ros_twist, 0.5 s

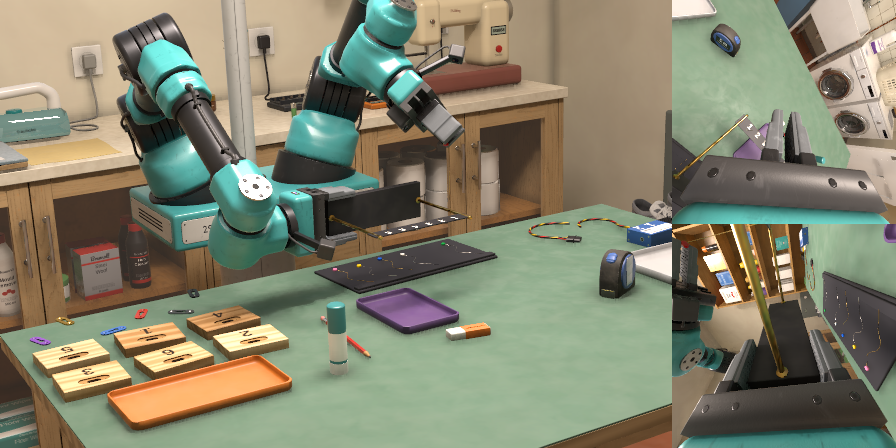R 699 -140 931, -7 100 -1, 0 -1 -100, 60. L 809 -9 1061, 79 26 -56, 57 -65 50, 7. Camera 2222 -937 1401, -86 44 -27, 47 88 -5

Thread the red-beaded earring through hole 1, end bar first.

right_twist: {linear: {x: 0.000, y: 0.000, z: 0.000}, angular: {x: 0.00, y: 0.00, z: 0.00}}
right_gripper: {position: 0.050}
left_twist: {linear: {x: 0.001, y: 0.002, z: -0.022}, angular: {x: 0.00, y: 0.00, z: 0.00}}
left_gripper: {position: 0.005}
